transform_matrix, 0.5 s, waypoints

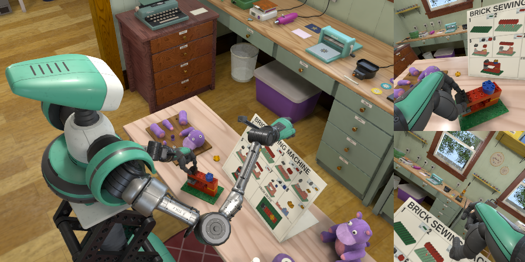R 622 -242 294, 39 17 -90, 91 9 41, 28, tips 16 17 107, 16 77 108, 6 44 74, -10 40 66, -21 39 59. L 346 -53 107, 22 -35 -91, -90 -43 -6, 13, tips 15 -29 124, 15 -68 125, 6 -45 63, -10 -43 56, -22 -42 51. Base. Camera -188 -869 1254, 41 60 -69, 82 -57 -1
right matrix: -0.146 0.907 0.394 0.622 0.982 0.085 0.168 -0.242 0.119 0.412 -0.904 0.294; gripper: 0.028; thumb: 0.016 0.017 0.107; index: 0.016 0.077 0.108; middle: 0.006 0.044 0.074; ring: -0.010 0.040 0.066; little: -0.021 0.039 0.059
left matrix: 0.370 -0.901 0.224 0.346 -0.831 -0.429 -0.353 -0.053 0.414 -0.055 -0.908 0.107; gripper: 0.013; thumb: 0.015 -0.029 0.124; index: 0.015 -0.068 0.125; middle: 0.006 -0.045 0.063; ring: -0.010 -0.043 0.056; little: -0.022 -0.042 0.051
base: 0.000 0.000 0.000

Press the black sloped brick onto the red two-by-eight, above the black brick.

right matrix: -0.147 0.908 0.392 0.622 0.982 0.087 0.168 -0.242 0.119 0.410 -0.904 0.294; gripper: 0.029; thumb: 0.015 0.016 0.107; little: -0.022 0.039 0.059
left matrix: 0.371 -0.901 0.223 0.347 -0.831 -0.430 -0.353 -0.053 0.414 -0.055 -0.909 0.107; gripper: 0.024; thumb: 0.015 -0.019 0.124; index: 0.015 -0.077 0.125; middle: 0.006 -0.044 0.065; ring: -0.010 -0.042 0.058; little: -0.022 -0.042 0.052
